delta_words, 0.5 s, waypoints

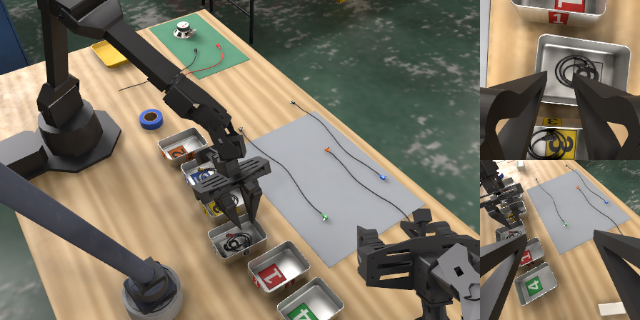R 204 525 341, -18 58 79, 98 7 17, 66. L 8 702 482, 23 89 -40, -83 -4 -55, 26. Camera 1594, 0 74 67, 100 0 0

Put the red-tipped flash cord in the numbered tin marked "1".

R right 0 tipaway 0 L right 3 down 29 near 8 tipaway 6 cw 1 tipleft 2 close 7
